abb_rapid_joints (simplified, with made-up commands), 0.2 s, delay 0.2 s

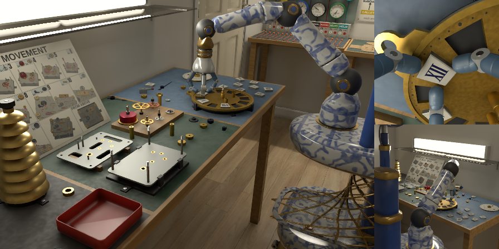R joints 2 42 45 75 -28 74 -137, 553 229 809, 0 3 -100, -100 2 0, 38, tips 0 -27 132, 24 13 133, -24 13 133. Torso joints 320. Base. Camera -20 1407 1269, 43 -80 -41, -87 -48 2
MoveAbsJ [1.9,41.8,44.6,74.7,-27.7,73.6,-136.8], v10, fine, tool0;
g_MoveTo 38.4;
Set_thumb [0.0,-26.7,132.3];
Set_index [24.2,13.2,132.8];
Set_middle [-23.9,13.4,132.7];
Set_torso [320.3];
Set_base [0.0,0.0,0.0];

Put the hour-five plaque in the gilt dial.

MoveAbsJ [2.1,41.6,44.7,74.5,-27.6,74.0,-136.9], v10, fine, tool0;
g_MoveTo 40.3;
Set_thumb [0.0,-28.1,132.6];
Set_index [24.1,13.7,132.8];
Set_middle [-24.7,13.6,132.7];
Set_base [-0.1,-0.2,0.0];
